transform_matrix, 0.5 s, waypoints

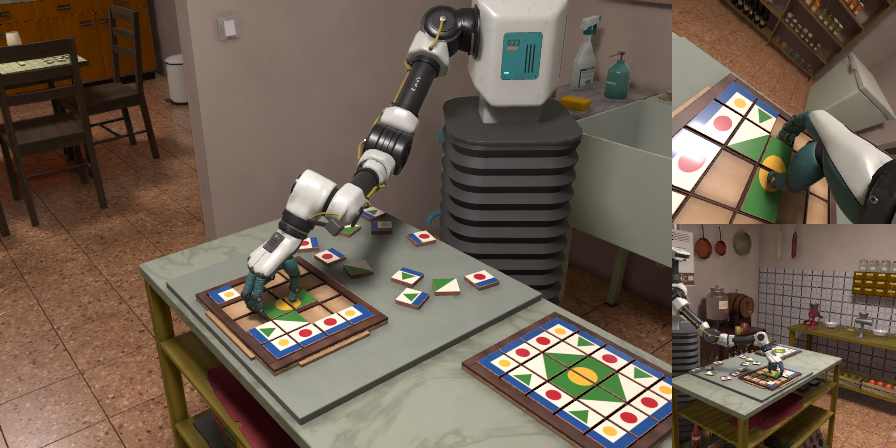R 597 -521 50, 0 0 -100, 62 -78 0, 56, tips 15 11 124, 24 81 126, 6 82 125, -10 43 56, -22 41 51. Base. Camera 1665 -304 751, -89 -8 -45, -7 100 -3
matrix: 0.783 0.622 0.001 0.597 0.622 -0.783 0.001 -0.521 0.002 0.000 -1.000 0.050; gripper: 0.056; thumb: 0.015 0.011 0.124; index: 0.024 0.081 0.126; middle: 0.006 0.082 0.125; ring: -0.010 0.043 0.056; little: -0.022 0.041 0.051
base: 0.000 0.000 0.000

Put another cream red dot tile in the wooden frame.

matrix: 0.783 0.621 0.001 0.597 0.621 -0.783 0.001 -0.521 0.002 0.000 -1.000 0.061; gripper: 0.060; thumb: 0.015 0.010 0.124; index: 0.024 0.084 0.125; middle: 0.006 0.085 0.125; ring: -0.010 0.041 0.063; little: -0.021 0.039 0.057
